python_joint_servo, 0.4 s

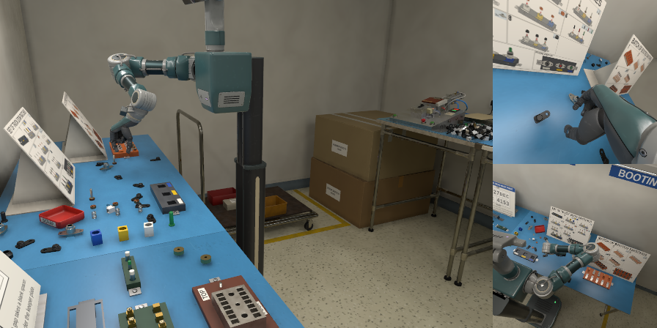R joints 92 31 -113 130 -125 102 -36, 414 -86 1003, 0 0 -100, 74 -67 0, 22, tips 15 21 124, 15 72 126, 7 44 74, -10 40 66, -22 39 59. Torso joints 799. Base. Camera 543 1381 1389, -39 -87 -30, -91 41 1
arm.servo_j([1.608, 0.542, -1.978, 2.270, -2.185, 1.787, -0.630])
arm.gripper.move(0.022)
arm.move_thumb(0.015, 0.021, 0.124)
arm.move_index(0.015, 0.072, 0.126)
arm.move_middle(0.007, 0.044, 0.074)
arm.move_ring(-0.010, 0.040, 0.066)
arm.move_little(-0.022, 0.039, 0.059)
torso.move(0.799)
base.move(0.000, 0.000, 0.000)

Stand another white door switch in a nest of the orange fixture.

arm.servo_j([1.606, 0.282, -1.949, 2.091, -2.251, 1.635, -0.890])
arm.gripper.move(0.021)
arm.move_index(0.015, 0.073, 0.125)
arm.move_middle(0.007, 0.044, 0.073)
arm.move_little(-0.021, 0.039, 0.059)
